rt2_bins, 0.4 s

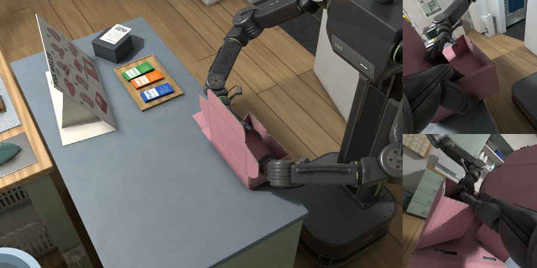R 495 -75 878, -3 55 -83, 34 79 51, 41, tips 58 74 73, 29 122 78, 5 132 82, -20 124 79, -41 105 68. L 477 110 883, -31 -5 -95, -4 100 -4, 4, tips 13 -32 103, 17 -48 105, 3 -49 105, -10 -51 101, -24 -50 92. Base. Camera 1078 806 2089, -30 -59 -75, -87 50 -5

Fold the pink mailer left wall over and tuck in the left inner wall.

0 128 125 141 128 128 128 107 128 128 128 128 128 128 128 128 128 128 128 128 128 127 129 128 128 129 128 128 128 254 127 138 131 128 122 130 128 125 129 128 128 128 128 127 129 128 128 128
